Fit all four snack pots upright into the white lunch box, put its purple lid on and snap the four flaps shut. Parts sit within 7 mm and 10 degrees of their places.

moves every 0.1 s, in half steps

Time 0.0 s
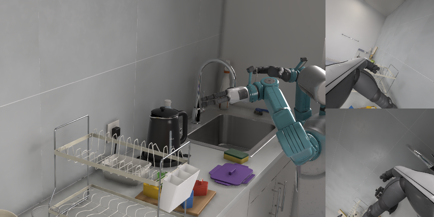C518 R623646840444492417417499556096t515488623i521606624m504606625e686720881 L549642718412534532538513592096t515512623i521394624m504394625e613655660

hold
R500496498e506494503 L500496500
R502486498e519480507 L502486498e510482498
R504474499e529466507 L505474497e517466495
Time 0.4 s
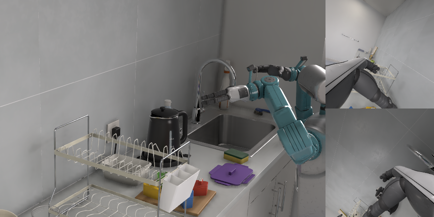C518 R623644839444492417417499556096t515488623i521606624m504606625e688718882 L549640718412534532538513592096t515512623i521394624m504394625e614653660

R505462497e534454503 L505462497e519452495
R502454498e532444501 L503454496502500500500e519442497
R502446500502500500500e528438500 L502446498e520436499
R502446500e523440497 L502448500e518436499
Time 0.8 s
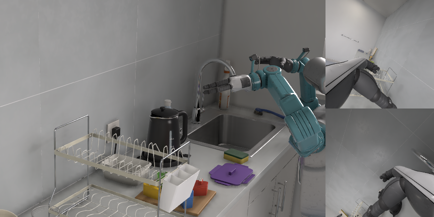C518 R624633839445493417417498556096t515488623i521606624m504606625e694706882 L550629717411533532538512592096t515512623i521394624m504394625e619641659

R500454500e521448495 L500454500e514440498
R498460500e521454493 L500460500e510444498
R500458500e521454493 L500458500e510444498
R500454500e519450495 L500454500e512442500
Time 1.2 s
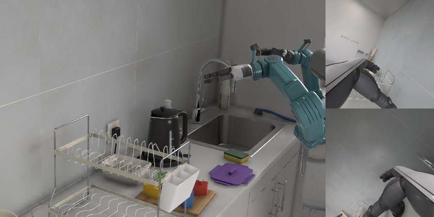C518 R624623839444493417417498556096t515488623i521606624m504606625e698695881 L550619717412534532538512592096t515512623i521394624m504394625e621629659

R500458500e517452495 L500456500e510444500
R500460502e517454493 L500460500e508446499
R500456502e517452495 L498458502e508444501
R498456500e515452494 L498456502e510444502
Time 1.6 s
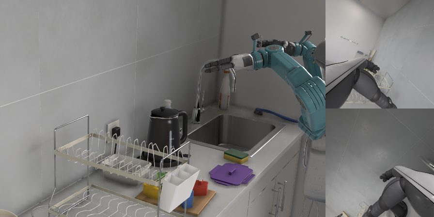C518 R624614839445493417417498556096t515488623i521606624m504606625e702684880 L550610717412534532538512592096t515512623i521394624m504394625e623617659

R498460502e515452494 L500456500e510446502
R498460502e517454495 L500460500e508448501
R498460502498500500500e515454494 L500460502e506448501
R498460502e515454494 L498460502498500500500e508446503
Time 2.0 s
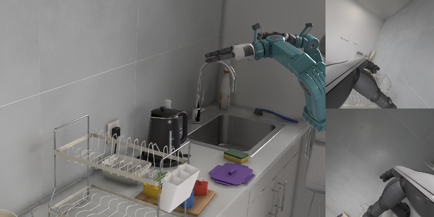C518 R623605839445492417417499556096t515488623i521606624m504606625e705674878 L550601717412534532538512592096t515512623i521394624m504394625e625605659

R500464502e517456495 L498464502e508448503
R500474502e521462495 L498474502e504452501
R498486502e519474497 L498486502e502468500
L498496502e502488500
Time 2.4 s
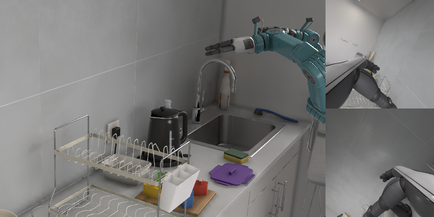C518 R623601839445492417417499556096t515488623i521606624m504606625e709666878 L549597718412534532538513592096t515512623i521394624m504394625e626595660

R498502502
hold
hold
L502498498
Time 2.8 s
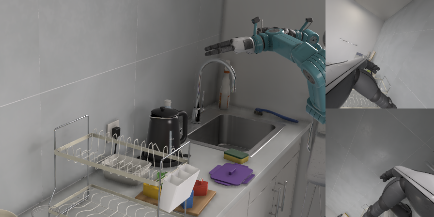C518 R623601840445492417417499556096t515488623i521606624m504606625e709667878 L549597718412534532538513592096t515512623i521394624m504394625e626595660

B500501501
B502506506
B505514514
B508523523
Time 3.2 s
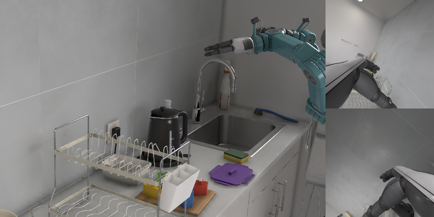C518 R620601837446492416416499554096t515488623i521606624m504606625e704666876 L548596714411534530536513592096t515512623i521394624m504394625e626595657

B510530531
B511537537
B513543543
B515549549
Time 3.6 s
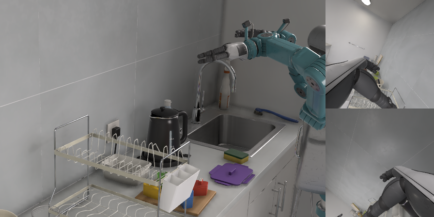C518 R593601814458492410410499543096t515488623i521606624m504606625e677666867 L538596683408534518524513596096t515512623i521394624m504394625e623595640

B516554555
B517558559
B518562563
B518565565
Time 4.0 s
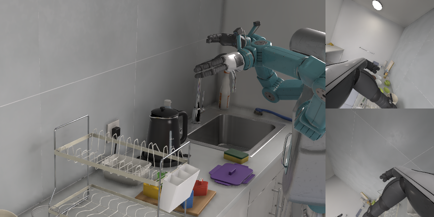C518 R561601777475492403403499525096t515488623i521606624m504606625e635666845 L531597637406534501506513599096t515512623i521394624m504394625e623595612

B518566567
B519567567
B519566567
B518565566
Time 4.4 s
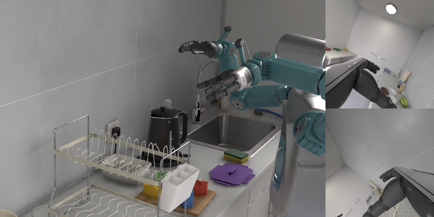C518 R534601729496492400400499505096t515488623i521606624m504606625e593666810 L534597586408534482485513598096t515512623i521394624m504394625e629595580

B518563564
B518560560
B516556556
B515551552
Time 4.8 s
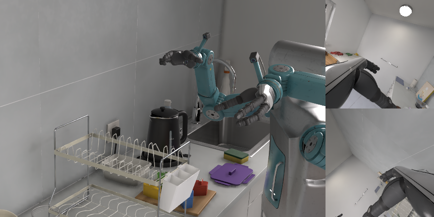C518 R520601682514492401401499486096t515488623i521606624m504606625e562666773 L545597542413534465468513594096t515512623i521394624m504394625e641595553

B514546547
B512539540
B510532533
B508525526
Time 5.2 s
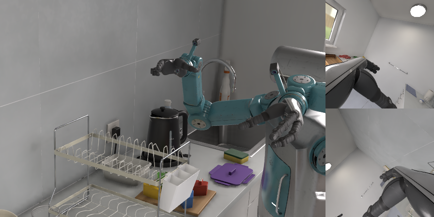C518 R515601652525492404403499475096t515488623i521606624m504606625e545666744 L557597516417534455457513589096t515512623i521394624m504394625e651595536

B506518518
B504510510
hold
hold
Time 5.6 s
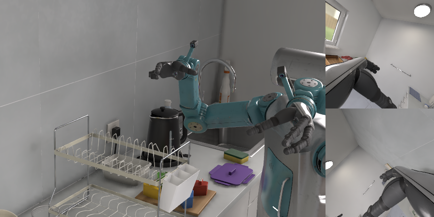C518 R514601645528492404404499472096t515488623i521606624m504606625e541666735 L560597510418534453455513588096t515512623i521394624m504394625e654595532

hold
hold
R501500496
hold
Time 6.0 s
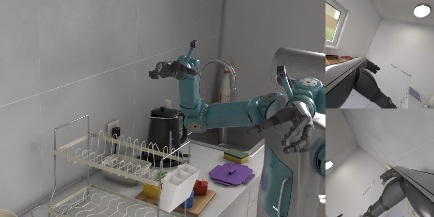C518 R515601645528492404404499473096t515488623i521606624m504606625e541666736 L560597510418534453455513588096t515512623i521394624m504394625e654595532

hold
hold
Ri499500500m500496500
Ri497500500m500476497
Ri496500500m501449480
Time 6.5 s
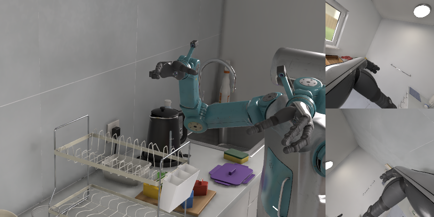C518 R515601645528492404404499472096t515488623i520606624m504599625e541666736 L560597510419534453455513588096t515512623i521394624m504394625e654595532

Ri495500500m502445456
Rm502465456
Rm501487473
hold
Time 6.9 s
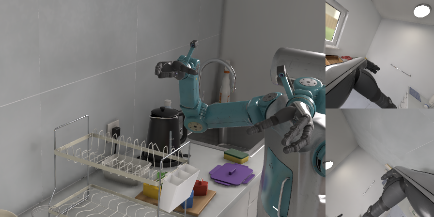C518 R515601645528492404404499472072t515488623i515605624m506545580e541666736 L560597510418534453455513588096t515512623i521394624m504394625e654595532

Rm500499495
hold
hold
hold
